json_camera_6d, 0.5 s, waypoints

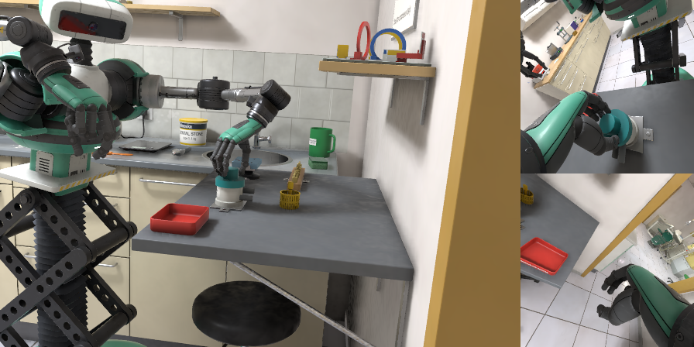R -307 -42 870, -6 98 21, 96 11 -26, 28, tips 15 26 124, 24 68 125, 6 68 125, -10 40 66, -21 39 60. L -74 -9 1235, -7 98 20, 90 -3 44, 43, tips 15 -18 124, 21 -76 125, 4 -76 125, -12 -76 122, -28 -78 109. Base. Camera 348, 6 -98 -21
{"right": {"position": [-0.307, -0.042, 0.870], "rotation": [0.279, -0.186, 0.942, 0.959, 0.114, -0.261], "gripper": 0.028, "thumb": [0.015, 0.026, 0.124], "index": [0.024, 0.068, 0.125], "middle": [0.006, 0.068, 0.125], "ring": [-0.010, 0.040, 0.066], "little": [-0.021, 0.039, 0.060]}, "left": {"position": [-0.074, -0.009, 1.235], "rotation": [-0.437, -0.209, 0.875, 0.897, -0.030, 0.441], "gripper": 0.043, "thumb": [0.015, -0.018, 0.124], "index": [0.021, -0.076, 0.125], "middle": [0.004, -0.076, 0.125], "ring": [-0.012, -0.076, 0.122], "little": [-0.028, -0.078, 0.109]}, "base": [0.000, 0.000, 0.000]}

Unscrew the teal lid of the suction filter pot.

{"right": {"position": [-0.308, -0.043, 0.870], "rotation": [0.279, -0.186, 0.942, 0.959, 0.113, -0.261], "gripper": 0.028, "thumb": [0.015, 0.026, 0.125], "index": [0.024, 0.068, 0.125], "middle": [0.006, 0.069, 0.125], "ring": [-0.010, 0.040, 0.066], "little": [-0.021, 0.039, 0.059]}, "left": {"position": [-0.074, -0.009, 1.235], "rotation": [-0.277, -0.215, 0.937, 0.959, -0.003, 0.283], "gripper": 0.032, "thumb": [0.015, -0.024, 0.124], "index": [0.021, -0.073, 0.125], "middle": [0.004, -0.070, 0.125], "ring": [-0.012, -0.067, 0.122], "little": [-0.028, -0.071, 0.109]}, "base": [-0.001, 0.001, 0.000]}
